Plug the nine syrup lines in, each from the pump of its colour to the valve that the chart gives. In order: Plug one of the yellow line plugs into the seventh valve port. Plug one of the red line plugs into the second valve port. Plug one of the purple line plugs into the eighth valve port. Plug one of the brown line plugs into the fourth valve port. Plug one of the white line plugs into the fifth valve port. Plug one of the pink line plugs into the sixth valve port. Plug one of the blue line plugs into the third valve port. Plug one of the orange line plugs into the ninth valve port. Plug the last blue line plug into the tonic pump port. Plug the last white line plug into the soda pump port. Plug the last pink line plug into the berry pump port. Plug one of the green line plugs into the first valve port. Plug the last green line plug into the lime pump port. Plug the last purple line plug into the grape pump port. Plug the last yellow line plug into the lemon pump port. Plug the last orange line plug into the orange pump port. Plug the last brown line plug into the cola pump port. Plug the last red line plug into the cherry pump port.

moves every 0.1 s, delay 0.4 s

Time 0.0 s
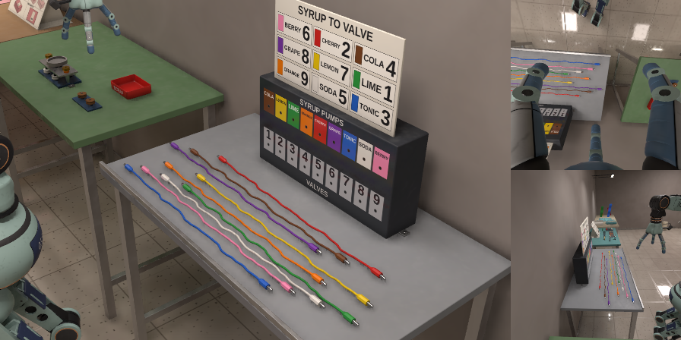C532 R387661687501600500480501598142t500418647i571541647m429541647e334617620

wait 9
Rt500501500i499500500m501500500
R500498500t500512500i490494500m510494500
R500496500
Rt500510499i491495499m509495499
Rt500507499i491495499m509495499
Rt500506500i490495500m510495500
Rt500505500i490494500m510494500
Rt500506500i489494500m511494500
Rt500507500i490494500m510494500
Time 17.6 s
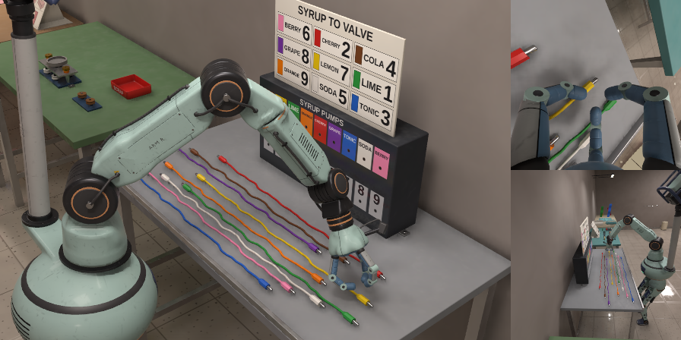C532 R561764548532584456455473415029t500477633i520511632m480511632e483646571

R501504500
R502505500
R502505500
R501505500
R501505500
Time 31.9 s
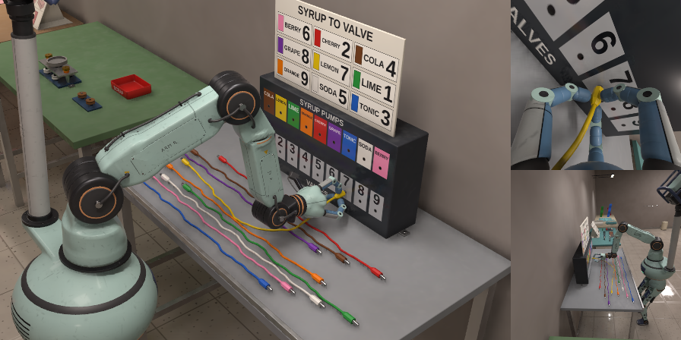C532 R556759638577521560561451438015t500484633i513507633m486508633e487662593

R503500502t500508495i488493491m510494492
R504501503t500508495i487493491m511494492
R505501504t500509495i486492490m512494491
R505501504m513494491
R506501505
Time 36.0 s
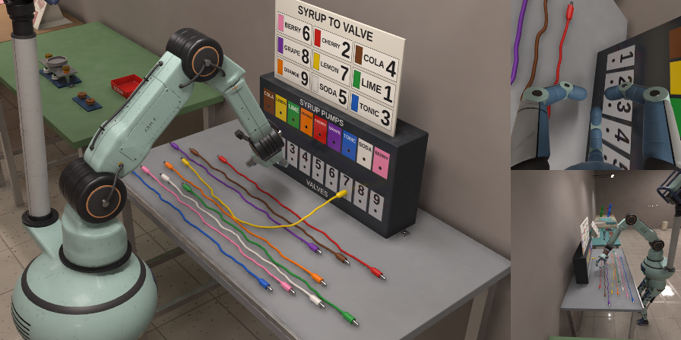C532 R503750680497565576585461536029t500477632i520511633m481511632e464639602

R473504529492484498500
R473505528492484497500
R475506527493484497500
R477509524493484497500
R483515518495487497500
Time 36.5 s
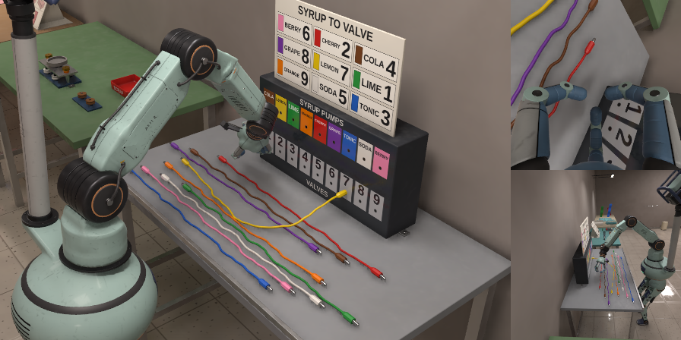C532 R488753695478576561568468566029t500477632i520511633m481511632e460644612

R489520512497492497500
R494520507498496499500
R498516502
R499512500
R500509500
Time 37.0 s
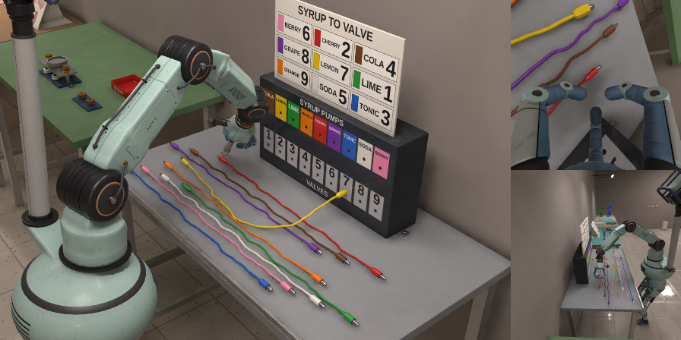C532 R477760706469584545547473584029t500477632i520511633m481511632e458653623

hold
hold
R500500500
hold
hold
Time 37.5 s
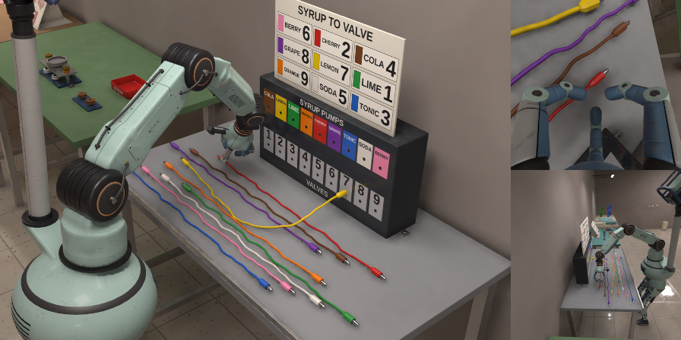C532 R477766707468584544547473584029t500477632i520511633m481511632e459657625

R498501501
R497503503500499500500
R496504503
R497503503
R497502503
R497503503
R497503503
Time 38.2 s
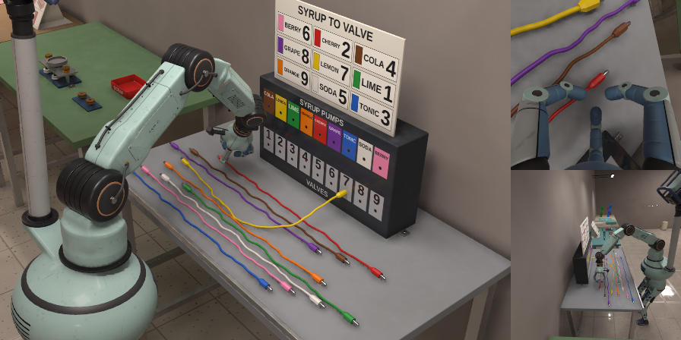C532 R476767708468584544546473585029t500477632i520511633m481511632e459658626

R497503504500499500500
R497503504
R497503503
R496503503
R496503503
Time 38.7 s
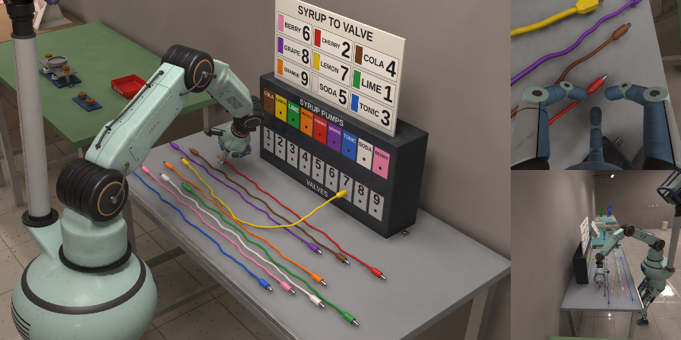C532 R474769709468584544545473585029t500477632i520511633m481511632e458659627

R497503503
R497503503500499500500
R497503503
R497504503
R498505502
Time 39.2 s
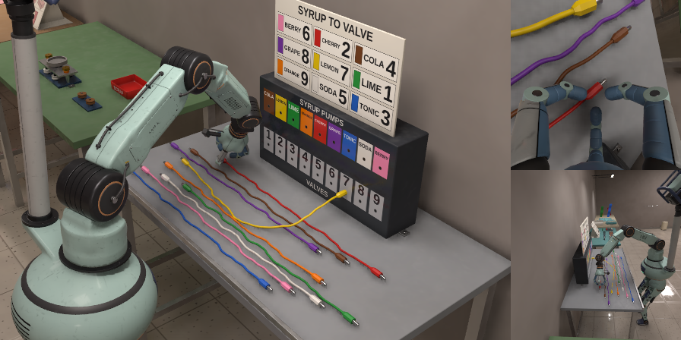C532 R472770711468584543545473585029t500477632i520511633m481511632e458660628

R499505501
R499505501
R500505501
R500505500
R500504500
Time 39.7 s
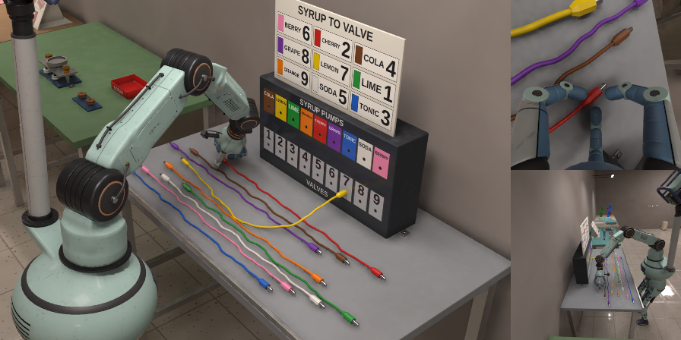C532 R471773712467584543544473586029t500477632i520511633m481511632e457662630

R500503500
R500504500
R500500500t500500501
hold
hold
hold
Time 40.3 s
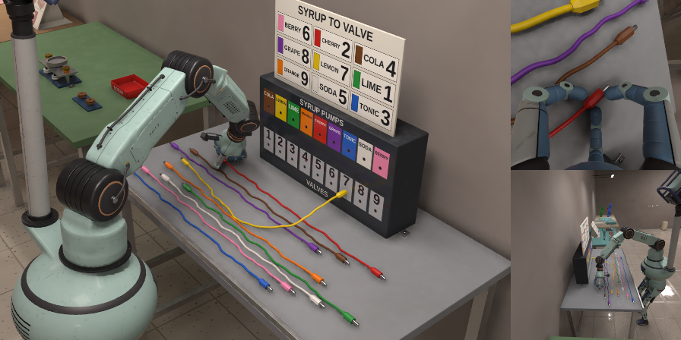C532 R471775713467584543544474586029t500478632i520511633m481511632e458664630

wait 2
R501500500t500505500i496497500m504498501
hold
R501501500t500505500i495497500
R500502500t500504500i495498500m505497500
R500502500t500504500i499500500m505497500
R500503500t500498500m502498500
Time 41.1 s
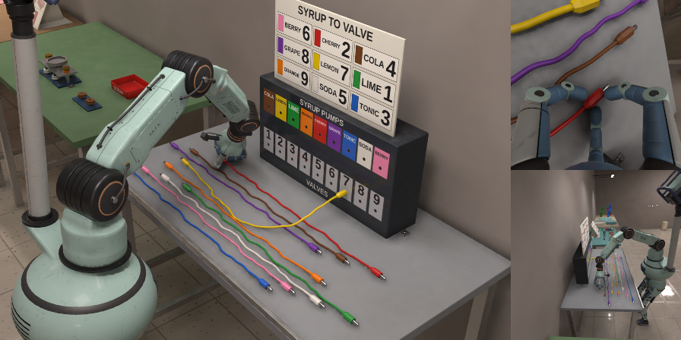C532 R471774712467584543544473586023t500481633i517510633m483510633e458664630

R500504500t500500498i496497497m502498497
Rt500502498i494496497m504497496
Rt500503498
Rm503498498
hold
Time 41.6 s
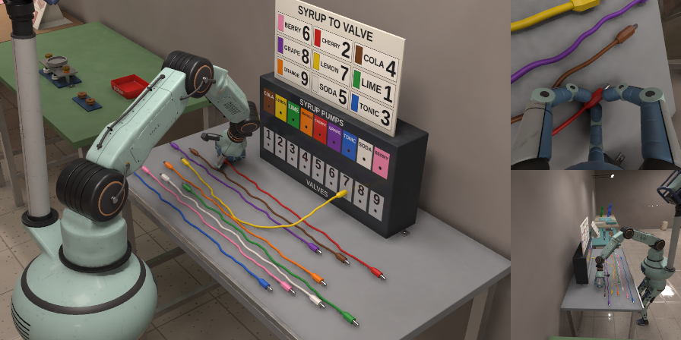C532 R471775713467584543544473585019t500483633i516509633m486508633e458664630

Ri497498500m503497498
hold
hold
R500498499506499504500
R500491498512499509500
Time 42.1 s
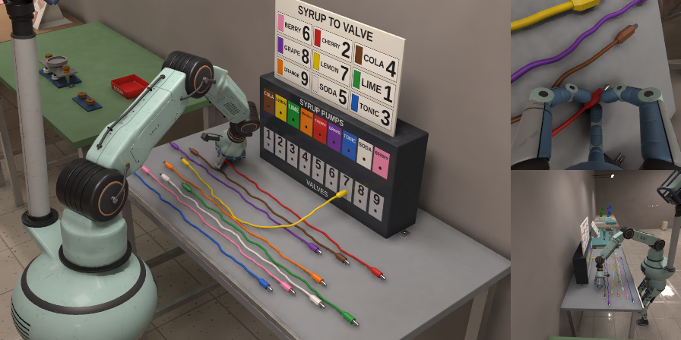C532 R471775713467584544544473585016t500484632i514508631m487509632e458664630

R502486498515499511500m504496497
R502485498515499511500t500504498i498499499m505495496
R501486499515500511500t500505498i498499499m506494496
R501485499515501511500t500506497i497499499m506494495
R502484498512506508500i497498499m507493495
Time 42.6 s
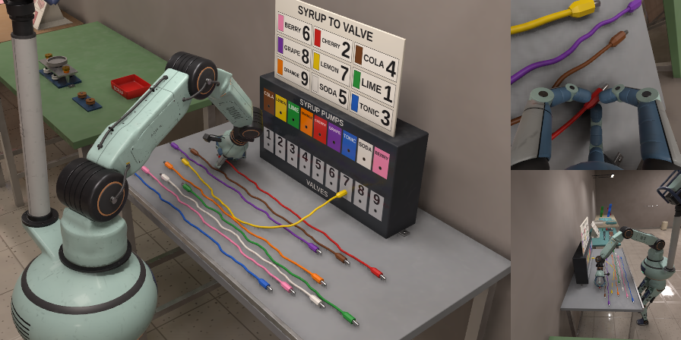C532 R471771712458573554547466581014t500484632i512506631m487508632e462664627

R502483497507512504500t500507496m508492494
R502485496502516501500i497498499m508492493
R504488495499517500500
R506490493498518500500i498500500m508491493
R508492492498518500500i499500500m508491492
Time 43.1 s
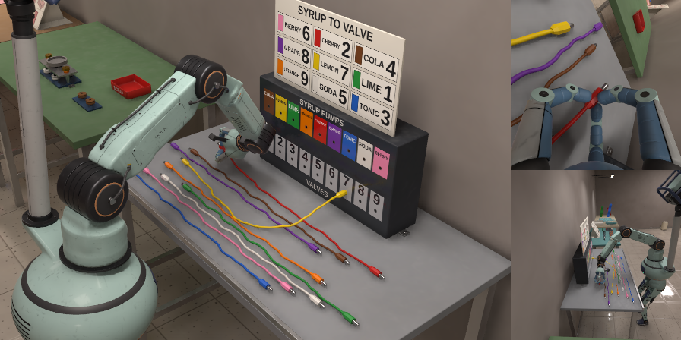C532 R472762712455552573560457567013t500484632i510505630m487508633e465662623

R509494491497518499500t500507495
R511495490497518499500
R512496489498518500500
R512496489498519500500i500500501m508490492
R512497489497519500500
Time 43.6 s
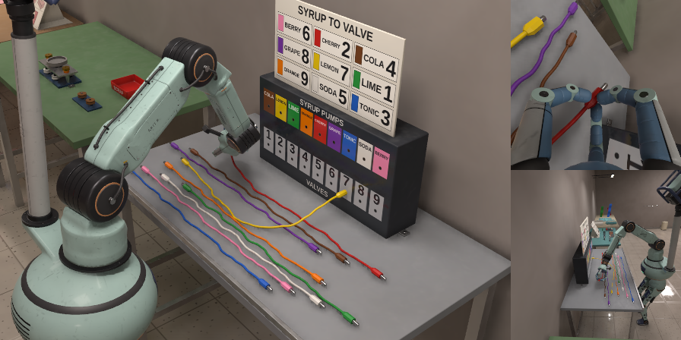C532 R476756709482555582579458545012t500484632i510505630m487508633e459649619

R512497489497518500500t500508494i499500500m509489490
R512497489497518501500t500509493i497499499m510488489
R512497490497519501500t500509494i499500500m509488490
R512497491498519501500t500510493i498499500m510488489
R512496491498518501500i497498499m511487488
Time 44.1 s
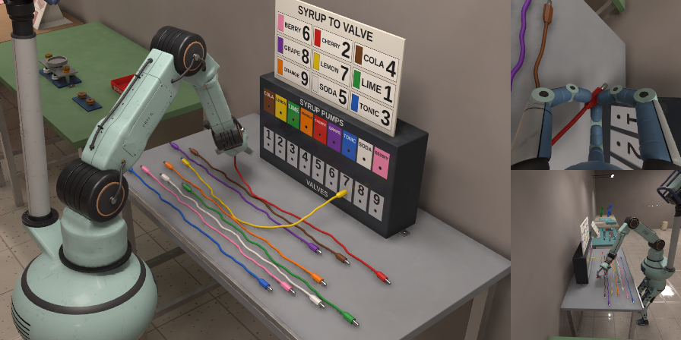C532 R484755703511558581590459518012t500484632i510505630m487508633e454642616

R512496491497518501500
R513496490497519501500t500509493i499500500m510488489
R513497491498519501500t500510493i498499500m511487488
R512498491498519502500
R512499492498519502500
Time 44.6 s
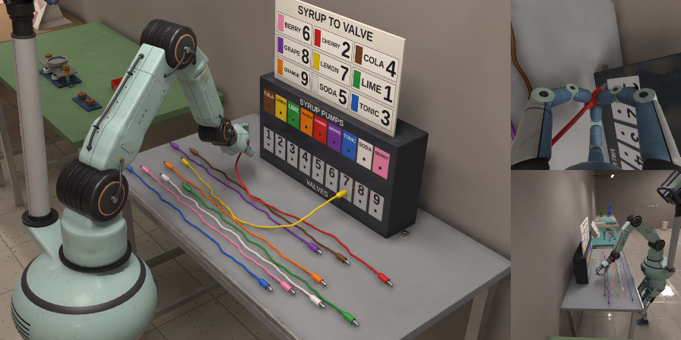C532 R492753697536562570591461488012t500484632i509505630m487508633e448638616

R511500493498518502500i499500501
R511506493498516501500
R511510494499513501500t500509494i501500502m510489490
R512511499t500507495i502501502m508491492
R512509504500503500500
